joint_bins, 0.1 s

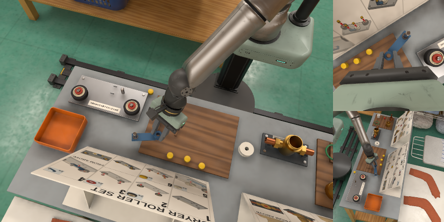R joints 4 40 -27 101 45 22 144, 607 -256 60, 39 -18 -91, -42 -91 0, 25. Torso joints 530. Camera 887 -168 843, -42 -10 -90, -30 95 3

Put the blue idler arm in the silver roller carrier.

129 125 122 129 126 132 131 28 128
